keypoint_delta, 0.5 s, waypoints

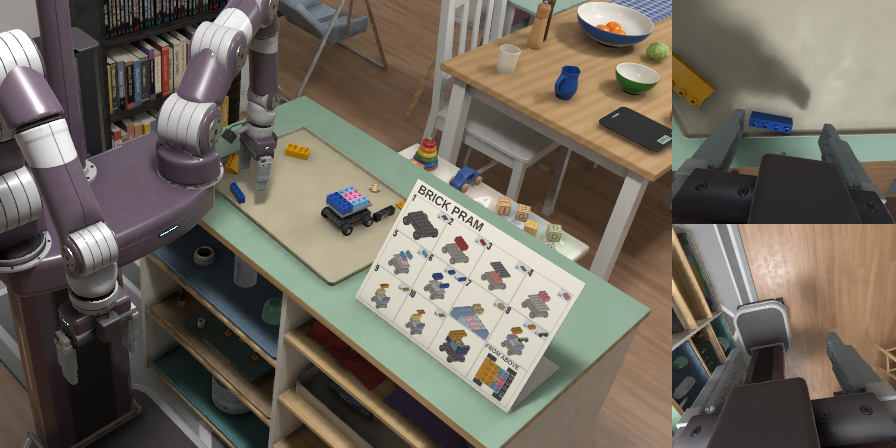R -258 1016 910, 0 100 0, -71 0 -70, 94. L -74 1211 1715, -7 100 -5, 48 -1 -88, 87. Base. Camera 1283, 7 61 79, 99 -11 0

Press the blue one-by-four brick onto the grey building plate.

L479517504493502499497499502 B500500500
